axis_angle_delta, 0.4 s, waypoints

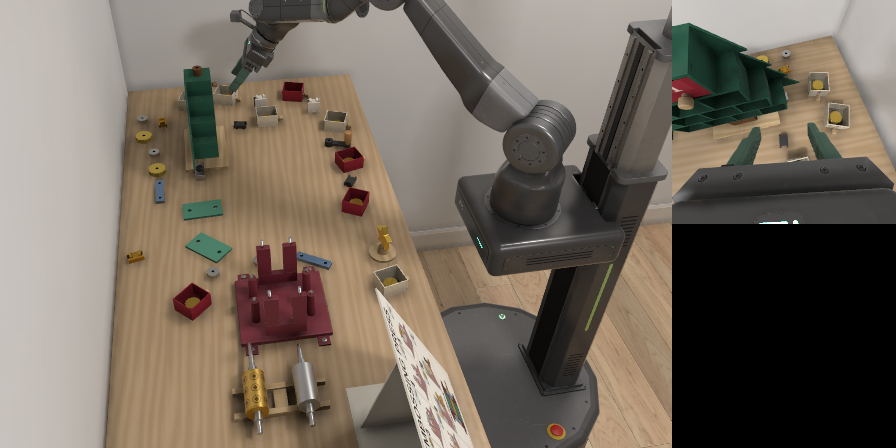R 643 -531 147, 57 -9 -82, -16 -99 0, 66. Base. Camera 703 1091 1097, -15 -73 -67, -98 18 2

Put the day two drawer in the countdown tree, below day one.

position: -1.6 -11.7 -10.2; rotation: -0.02 -0.01 -1.00 13.5
base: 0.0 0.0 0.0
